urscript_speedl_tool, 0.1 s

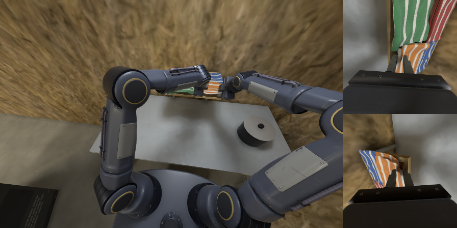R 289 461 518, -4 82 58, -12 57 -81, 20. L 164 460 539, 20 81 55, 11 -57 81, 17. Base. Head 8 52. Camera 791, 0 79 61, 100 0 0

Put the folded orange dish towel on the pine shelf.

speedl(in_tool([0.004, 0.035, -0.036, 0.00, 0.00, 0.00]), a=5) # right
rq_move(210) # right
speedl(in_tool([-0.013, -0.027, -0.031, 0.00, 0.00, 0.00]), a=5) # left
rq_move(203) # left
set_base([0.000, 0.000, 0.00])
set_head([0.00, 0.00])
